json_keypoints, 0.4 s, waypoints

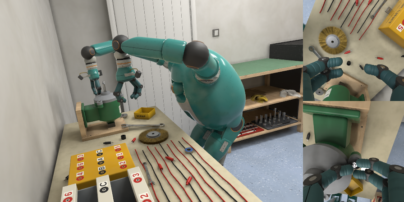R 599 -63 986, -6 9 -99, 17 -98 -10, 1, tips 0 -9 130, 12 13 131, -12 6 131. L 488 276 1019, 1 0 -100, 86 51 0, 38, tips 0 28 129, 12 -27 130, -12 -27 130. Base. Camera 631 1170 1282, -25 -92 -29, -95 29 -12
{"right": {"points": [606.0, -74.3, 1105.5, 597.2, -52.6, 987.4, 600.8, -73.2, 985.2], "thumb": [0.0, -8.8, 129.7], "index": [11.5, 12.8, 130.8], "middle": [-11.5, 5.7, 130.9]}, "left": {"points": [487.1, 276.7, 1138.6, 513.0, 291.0, 1018.7, 463.0, 261.7, 1018.4], "thumb": [0.0, 28.0, 129.4], "index": [11.5, -27.3, 130.3], "middle": [-11.5, -26.6, 130.3]}, "base": [0.0, 0.0, 0.000]}

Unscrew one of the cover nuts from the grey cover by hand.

{"right": {"points": [608.9, -79.9, 1103.1, 593.1, -63.1, 984.9, 610.0, -73.6, 982.8], "thumb": [0.0, -5.8, 127.4], "index": [11.5, 5.9, 128.8], "middle": [-11.5, 4.9, 128.9]}, "left": {"points": [487.5, 276.0, 1138.2, 513.5, 290.6, 1018.3, 462.7, 261.3, 1018.1], "index": [11.5, -27.4, 130.2], "middle": [-11.5, -26.7, 130.3]}, "base": [-0.6, 0.3, 0.000]}
